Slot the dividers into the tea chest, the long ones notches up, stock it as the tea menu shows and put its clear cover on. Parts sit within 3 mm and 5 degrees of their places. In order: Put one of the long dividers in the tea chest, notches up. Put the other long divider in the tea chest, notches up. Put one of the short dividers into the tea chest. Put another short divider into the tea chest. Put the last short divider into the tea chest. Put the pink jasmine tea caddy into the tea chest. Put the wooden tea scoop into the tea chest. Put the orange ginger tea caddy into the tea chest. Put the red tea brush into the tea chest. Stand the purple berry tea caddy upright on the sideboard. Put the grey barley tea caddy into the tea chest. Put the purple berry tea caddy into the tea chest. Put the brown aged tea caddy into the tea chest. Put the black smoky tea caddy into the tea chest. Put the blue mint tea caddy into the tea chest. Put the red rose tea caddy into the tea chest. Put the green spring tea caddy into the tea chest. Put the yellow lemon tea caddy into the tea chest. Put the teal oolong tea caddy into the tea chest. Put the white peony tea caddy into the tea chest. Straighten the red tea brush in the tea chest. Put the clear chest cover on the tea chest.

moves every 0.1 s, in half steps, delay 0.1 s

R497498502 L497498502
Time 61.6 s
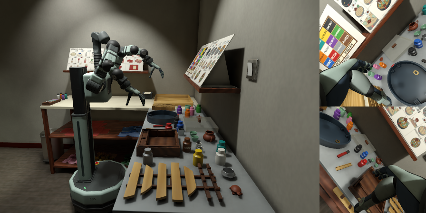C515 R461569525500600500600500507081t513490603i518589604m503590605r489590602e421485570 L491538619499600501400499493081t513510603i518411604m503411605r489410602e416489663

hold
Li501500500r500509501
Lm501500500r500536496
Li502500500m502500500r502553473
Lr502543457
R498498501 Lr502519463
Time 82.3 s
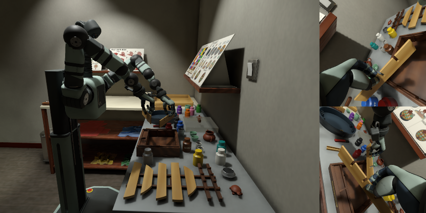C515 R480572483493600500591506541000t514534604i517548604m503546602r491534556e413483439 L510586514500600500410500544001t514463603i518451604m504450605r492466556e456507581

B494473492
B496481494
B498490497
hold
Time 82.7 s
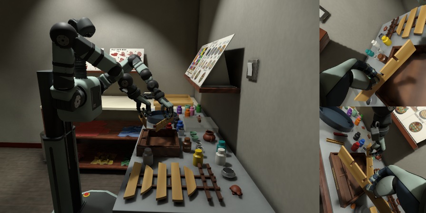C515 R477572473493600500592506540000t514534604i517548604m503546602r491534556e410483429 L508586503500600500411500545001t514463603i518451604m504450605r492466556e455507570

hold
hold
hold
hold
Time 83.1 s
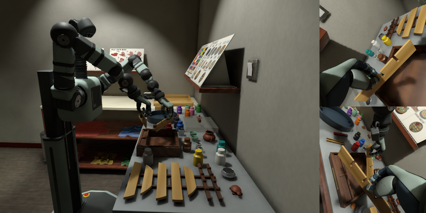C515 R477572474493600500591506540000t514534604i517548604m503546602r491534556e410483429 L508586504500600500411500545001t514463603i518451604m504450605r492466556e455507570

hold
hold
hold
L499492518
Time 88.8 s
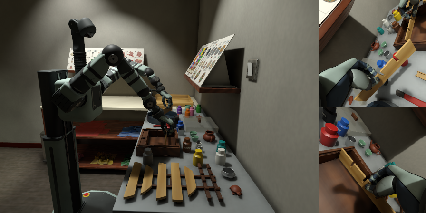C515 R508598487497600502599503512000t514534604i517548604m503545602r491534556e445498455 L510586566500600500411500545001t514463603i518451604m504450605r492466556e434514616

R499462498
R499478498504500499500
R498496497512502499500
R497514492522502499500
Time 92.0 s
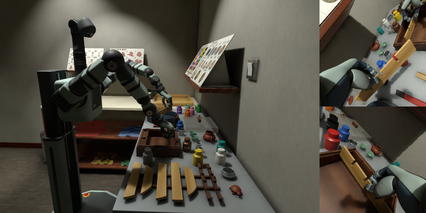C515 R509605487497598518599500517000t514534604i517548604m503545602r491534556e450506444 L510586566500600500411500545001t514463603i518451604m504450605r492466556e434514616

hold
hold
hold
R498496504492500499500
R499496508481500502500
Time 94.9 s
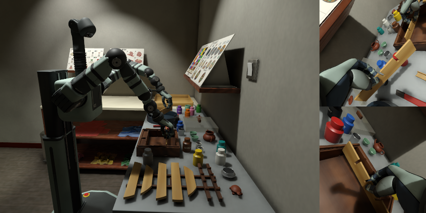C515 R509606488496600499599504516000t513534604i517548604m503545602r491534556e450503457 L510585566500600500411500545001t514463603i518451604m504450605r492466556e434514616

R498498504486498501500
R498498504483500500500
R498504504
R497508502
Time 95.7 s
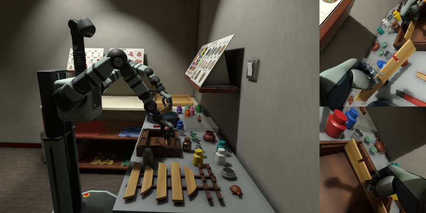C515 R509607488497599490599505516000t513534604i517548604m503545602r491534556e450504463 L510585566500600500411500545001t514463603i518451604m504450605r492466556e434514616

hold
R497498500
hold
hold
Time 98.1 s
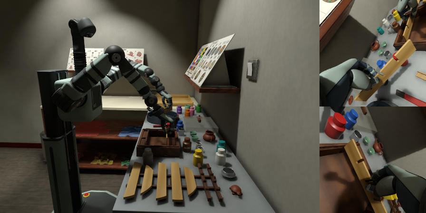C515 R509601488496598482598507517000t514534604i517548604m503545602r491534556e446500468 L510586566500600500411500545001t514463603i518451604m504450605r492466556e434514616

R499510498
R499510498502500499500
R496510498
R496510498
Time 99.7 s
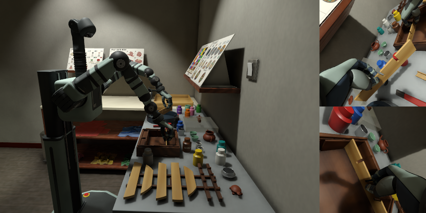C515 R509611488496598482598507517000t514534604i517548604m503545602r491534556e451506469 L510586566500600500411500545001t514463603i518451604m504450605r492466556e434514616

R499506498
hold
hold
R496500498t501511496i500494498
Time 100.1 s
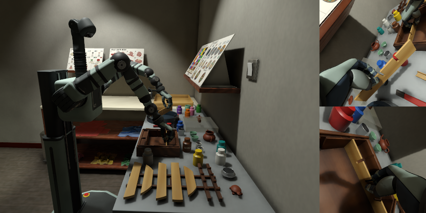C515 R509612488496598482598507517000t514534604i517548604m503545602r491534556e451507469 L510586566500600500411500545001t514463603i518451604m504450605r492466556e434514616

R498502497t500505498i500497499m500498499
Rt500499500i499500500m500501500
R499496498i500501500
R497478500i500501500m500501500
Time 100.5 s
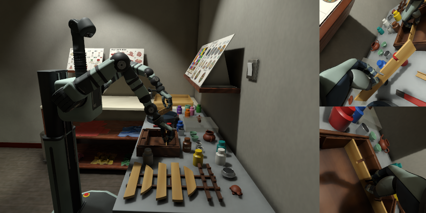C515 R509612488496598482598507517002t514533604i517549604m502546602r491534556e451507469 L510586566500600500411500545001t514463603i518451604m504450605r492466556e434514616

R499456498t500499500i500501500m500501500
R499426498i500501500m500502500
R499404496500498500500m500501500 L496498495
R501400494503490500500t500497500i501501500m500502501 L492500483500498500500
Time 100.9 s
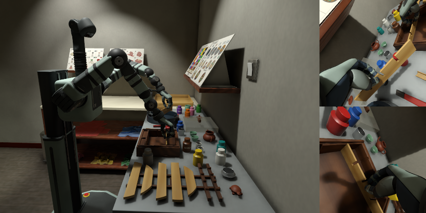C515 R509601488496598482598507517005t514531604i517550604m502548602r491534556e445498467 L510586566500600500411500545001t514463603i518451604m504450605r492466556e434514616

R505412494503482500500t499496500i502502501m501502502 L490502463501494502500
R509440488504474499500t499496500m502503502 L485506434500490503500
R511470484507468500500m502503502 L480510413500486503500
R511490484507464500500t500498500i501500500 L477514402501486504500
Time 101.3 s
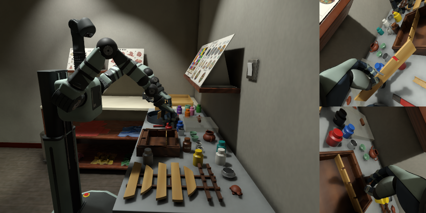C515 R510585487499599484595506532011t513528604i519552605m504550604r491534556e439492458 L508587556498600499408499540001t514463603i518451604m504450605r492466556e440510609

R510496487507464500500i501500500m501502501 L477512400499486506500
R509498488508464501500 L476512401499484506500
R509500488508466501500 L474512402498484504500e543490411
R509498488508466501500 L474512402500484503500e539496408
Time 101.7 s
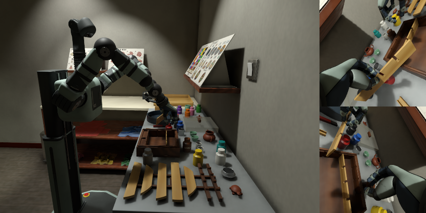C515 R513584485502599490582504557013t513526604i520552605m505552605r491534556e441495448 L503590535495600499405495530001t514463603i518451604m504450605r492466556e449506591

R509500488507464502500 L476512401500484503500
R509500488507464502500 L476512401498484504500
R509500488507466502500 L477512405498486504500
R510498490507466502500 L477514410498486504500
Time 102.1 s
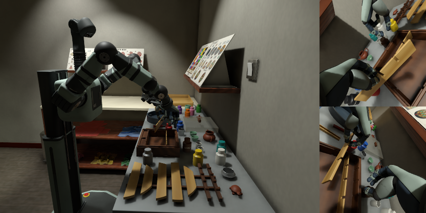C515 R515584482502600496564502577014t513526604i520552605m505553605r491534556e444500441 L498593514492600498402493518001t514463603i518451604m504450605r492466556e454505569

R510498493505466504500 L479516418498486504500
R508500494505472504500 L484518442500490503500
R504500495502482503500 L489516466498494501500
R500498500501490502500 L495510486
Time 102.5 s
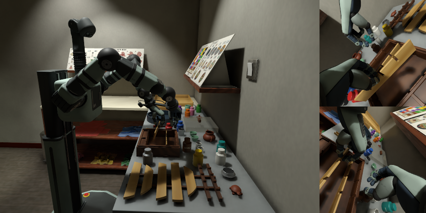C515 R518584480500600500545500589014t513526604i520552605m505553605r491534556e448505438 L495597498490599497401490510001t514463603i518451604m504450605r492466556e455508555

L496502498
hold
hold
hold
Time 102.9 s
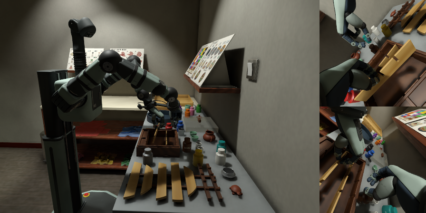C515 R518584480500600500543500590014t513526604i520552605m505553605r491534556e448506438 L494598497490599496401490509001t514463603i518451604m504450605r492466556e455508554

hold
L498498504
R496498505
L498498504
R497498502
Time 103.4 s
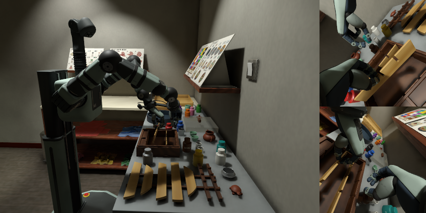C515 R517584481499600500543500590014t513526604i520552605m505553605r491534556e448506438 L494598497490599496401490509001t514463603i518451604m504450605r492466556e455508554

hold
hold
L497500502502498496500
L494500502503496490500
L491500502502492483500
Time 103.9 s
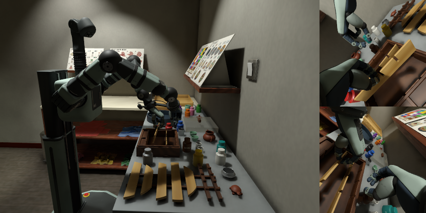C515 R518584481499600500543500590014t513526604i520552605m505553605r491534556e448506438 L494598497492600497401492508001t514463603i518451604m504450605r492466556e455508553

L490500503503490478500
L491500502503492480500
L496500501503494488500
L497500502
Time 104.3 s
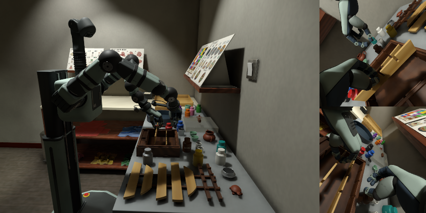C515 R517584480500600500543500590014t513526604i520552605m505553605r491534556e448506438 L493598497506600499400506502001t514463603i518451604m504450605r492466556e453507546

hold
L497498502499500498500
hold
hold
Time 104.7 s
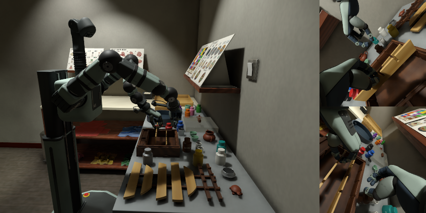C515 R518584481499600500543500590014t513526604i520552605m505553605r491534556e448506438 L493598498508600499400508501001t514463603i518451604m504450605r492466556e452507546

hold
L498500501
hold
L497502502
hold
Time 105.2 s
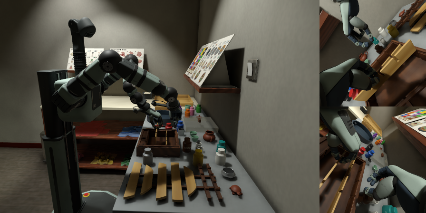C515 R517584480500600500543500590014t513526604i520552605m505553605r491534556e448506438 L493598497508600499400508501001t514463603i518451604m504450605r492466556e453507546

hold
hold
L498500501
L498502501
L498506501
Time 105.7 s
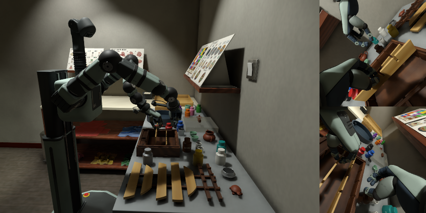C515 R517584480500600500543500590014t513526604i520552605m505553605r491534556e448506438 L493599497508600499400508501001t514463603i518451604m504450605r492466556e453508545

L498506501
L498506501
L498506501
L500508503
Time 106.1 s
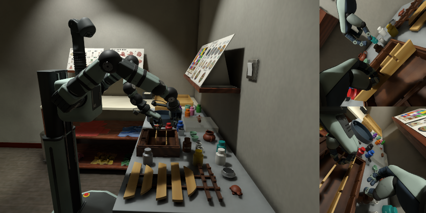C515 R517584480500600500543500590014t513526604i520552605m505553605r491534556e448506438 L493601497508600499400508502001t514463603i518451604m504450605r492466556e453509545

L498510504
L497512502
L497510502
L498510501
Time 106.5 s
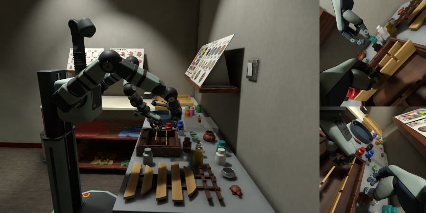C515 R517584480500600500543500590014t513526604i520552605m505553605r491534556e448506438 L493603497508600499400508501001t514463603i518451604m504450605r492466556e454510544

L498510501e510516500
L498510501
L497510502
L498510501
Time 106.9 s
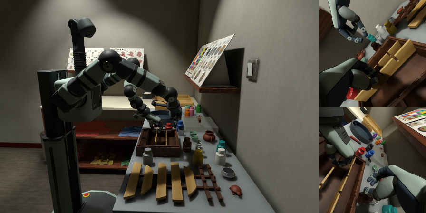C515 R518584480500600500543500590014t513526604i520552605m505553605r491534556e448506438 L493606497508600499400508501001t514463603i518451604m504450605r492466556e455513544

L498510501
L498510501
L497510502
L497510502
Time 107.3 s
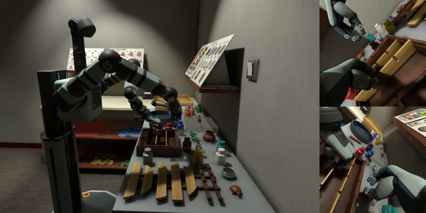C515 R517584480500600500543500590014t513526604i520552605m505553605r491534556e448506438 L493608497508600499400508502001t514463603i518451604m504450605r492466556e456514543

L498510504
L500510503
L498510501
L498508501
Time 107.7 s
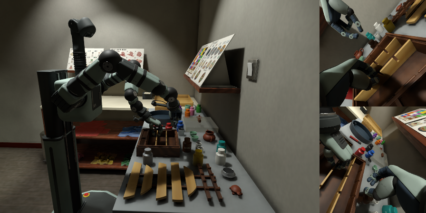C515 R517584480500600500543500590014t513526604i520552605m505553605r491534556e448506438 L493611497508600499400508502001t514463603i518451604m504450605r492466556e457516542

L497504502
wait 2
L498498501
hold
Lt501493497i500505498m500502499
L498500501t500498500i500502500m500501500
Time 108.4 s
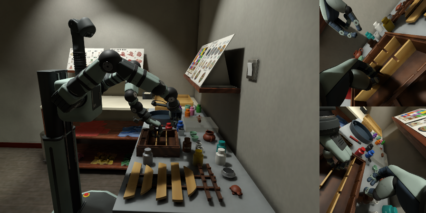C515 R517584480500600500543500590014t513526604i520552605m505553605r491534556e448506438 L493611497508600499400508502002t513465603i518450604m504449605r492466556e457516542

Lt500501500i500499500m500499500
hold
L498494504t500501500i500499500m500499500
L497476510500498500500t500501500i500499500m500499500
L500460523500494500500m500499500
L503460558500484500500t500503500i500499500
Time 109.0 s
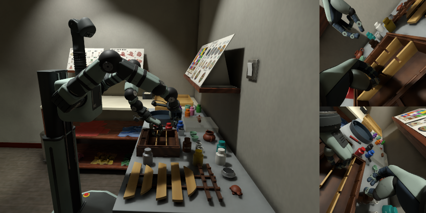C515 R518584480499600500543500590014t513526604i520552605m505553605r491534556e448506438 L494607499508600499400508500005t513466603i518449604m504448605r492466556e456513544

L505470591498476501500t500506501i501498501m501500500
L509484608498474501500t500506501m501500500
L508494614501472502500t500505501i501499501
L508498614501470502500i501501500e504496569
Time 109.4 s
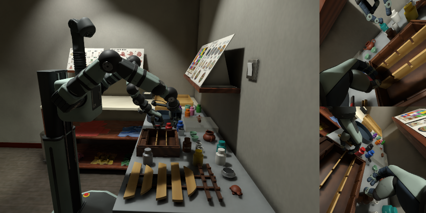C515 R517584481500600500543500590014t513526604i520552605m505553605r491534556e448506438 L495603521507600501402507481012t513472604i519447605m505448605r492466556e456508557

L507498612500470503500
L508500614500472503500
L508498614500472500500
L508500614500470500500t500501500
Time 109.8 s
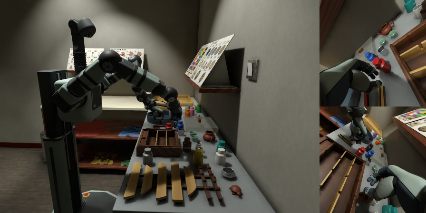C515 R517584481500600500543500590014t513526604i520552605m505553605r491534556e448506438 L497603545505600501408505460013t513473604i520448605m505448605r492466556e455507573

L508500614501470502500
L509498613500472503500e486510575
L508498611498472501500e483514575
L507500612500470500500e481514569
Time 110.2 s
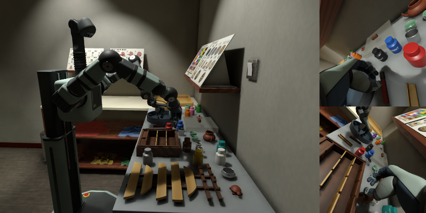C515 R517584481500600500543500590014t513526604i520552605m505553605r491534556e448506438 L499603570504600502419504441014t513474604i520448605m505448605r492466556e451508589

L508500614500470500500
L509498613500472500500
L508498611500472500500
L507498612498470501500
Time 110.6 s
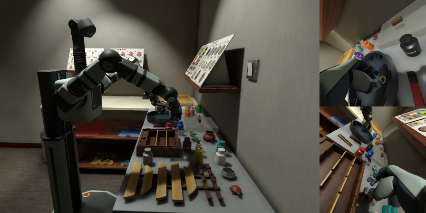C515 R517584481500600500543500590014t513526604i520552605m505553605r491534556e448506438 L501603591503600502432504427014t513474604i520448605m505448605r492466556e447510600

L507498612498470501500
L508498611500472500500
L508498611500472500500e490524530
L508498611500472500500e494526525
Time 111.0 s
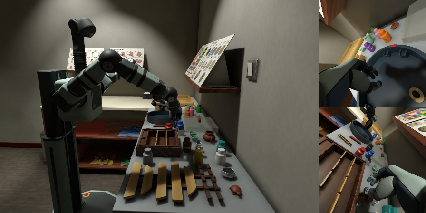C515 R517584481500600500543500590014t513526604i520552605m505553605r491534556e448506438 L503603618502600501452502413014t513474604i520448605m505448605r492466556e441515611

L507498612500470500500e500526517
L507498612500470500500e509526508
L508498611498472501500e517530502
L508498611498472501500
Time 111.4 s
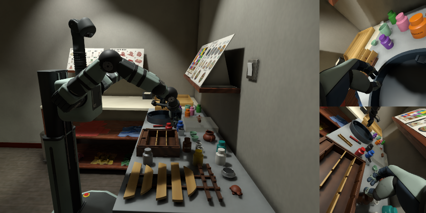C515 R517584481500600500543500590014t513526604i520552605m505553605r491534556e448506438 L505603643500600500472500404014t513474604i520448605m505448605r492466556e441520614

L507498610500472500500
L506498605502472499500
L505502596500474500500
L504506569500482500500
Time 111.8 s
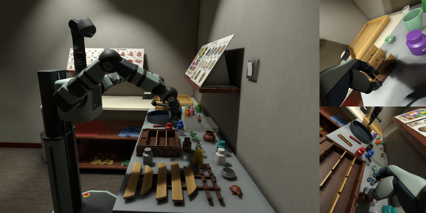C515 R517584481500600500543500590014t513526604i520552605m505553605r491534556e448506438 L507604666499600499492499400014t513474604i520448605m505448605r492466556e449531611

L503508540502490499500
L499504516
hold
L496496498
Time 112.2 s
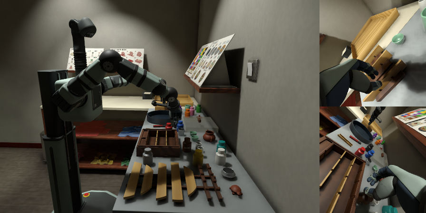C515 R517584481500600500543500590014t513526604i520552605m505553605r491534556e448506438 L508606671500600499496499400014t513474604i520448605m505448605r492466556e453538609

hold
hold
L496498498
hold
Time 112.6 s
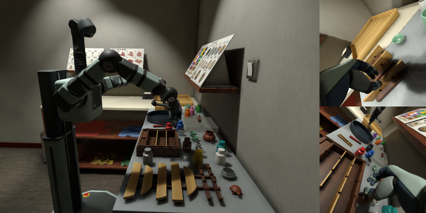C515 R518584481499600500543500590014t513526604i520552605m505553605r491534556e448506438 L508606672500600500496500400014t513474604i520448605m505448605r492466556e453539608

L495494496
L494494495
hold
L495496496
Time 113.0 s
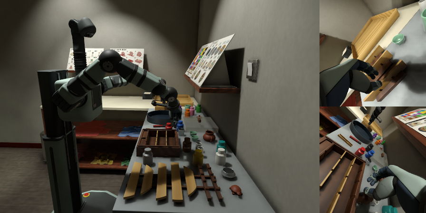C515 R517584481500600500543500590014t513526604i520552605m505553605r491534556e448506438 L508606671500600500496500400014t513474604i520448605m505448605r492466556e453538609

hold
hold
L495512494
L495524494
L495530494
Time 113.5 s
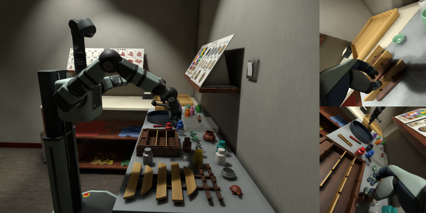C515 R517584481500600500543500590014t513526604i520552605m505553605r491534556e448506438 L508607671500600500497500400014t513474604i520448605m505448605r492466556e453539609

L495528494
L495518494
L495504496
hold
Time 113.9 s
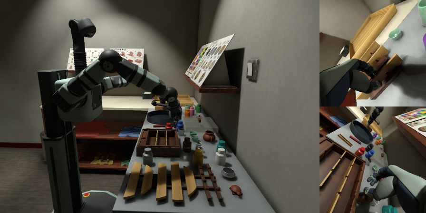C515 R518584481500600500543500590014t513526604i520552605m505553605r491534556e448506438 L508613670500600500496500400014t513474604i520448605m505448605r492466556e453540609

hold
Lt500495500i498503500m499503500
Lt501491498i498506498m499506497
Lt501490498i498506498
Lt501490497i499506498m499506497
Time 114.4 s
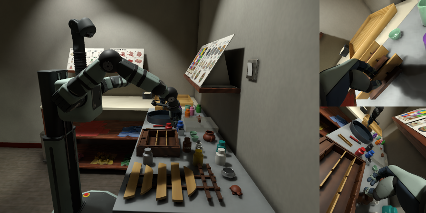C515 R517584481500600500543500590014t513526604i520552605m505553605r491534556e448506438 L507613670500600500496500400004t513468604i518452604m504452603r492466556e453540609

Lt501490498i499506498m499506497
Lt501490497
Lt501489496
hold
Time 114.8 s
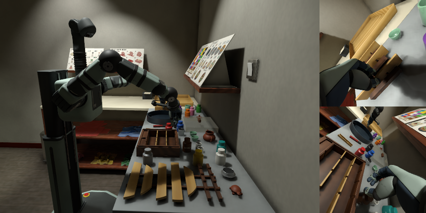C515 R517584481500600500543500590014t513526604i520552605m505553605r491534556e448506438 L507613670500600500496500400001t513467604i518453604m503453603r492466556e453540609

hold
R493490488500504500500 L496476498
R484484472500510500500 L496452498
R470484443500522500500 L494430492
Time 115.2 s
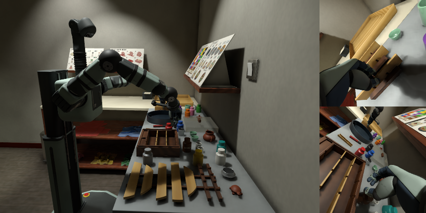C515 R517583480499600500545500589014t513526604i520552605m505553605r491534556e446504437 L508610671500600500496500400001t513466604i518453604m502453603r492466556e452537610

R457490415500532500500 L494420482500504500500
R450494400499536498500e441474441 L494426462500516500500
R449498398500538500500 L495442439500528500500e454422515
R449498398500538500500 L494466425499536498500e450430517
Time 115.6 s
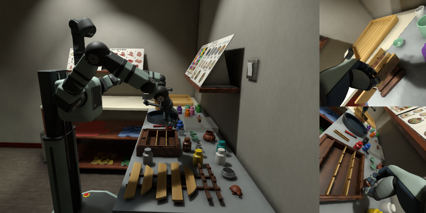C515 R508582462500600500564500577014t513526604i520552605m505553605r491534556e433497425 L507595665500600500488500401000t514466604i518453604m502454602r492466556e445522612

R449498398498538501500 L495486419499538498500e453452517
R449498398498540501500 L496496418498538501500
R449498398498540501500 L496498418498538501500
R449498398498538501500 L496498418497538500500
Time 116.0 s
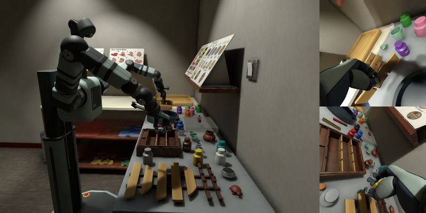C515 R497582440500600501584500554014t513526604i520552605m505553605r491534556e417495415 L506592648500600499461499408000t514466604i518453604m502454602r492466556e435514615

R449500398498538501500 L495498419497538500500
R451502401500536500500e458482501 L495498419497538500500
R455504413500534500500e487468532 L495498419500538500500
R468508437497524500500e508474537 L496500421500538500500
